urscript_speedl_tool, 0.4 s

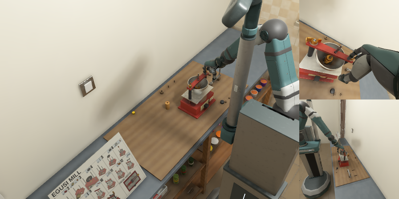R 252 1133 1282, 0 100 1, -46 -1 89, 39, tips 16 8 124, 20 81 125, 6 43 74. Base. Camera 1378, -6 71 70, 100 8 0

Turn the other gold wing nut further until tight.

speedl(in_tool([-0.019, -0.007, -0.002, 0.00, 0.00, 0.03]), a=5)
rq_move(145)
set_thumb([0.000, 0.000, 0.000])
set_index([-0.018, -0.008, 0.000])
set_middle([0.000, 0.000, 0.000])
set_base([0.000, 0.000, 0.003])
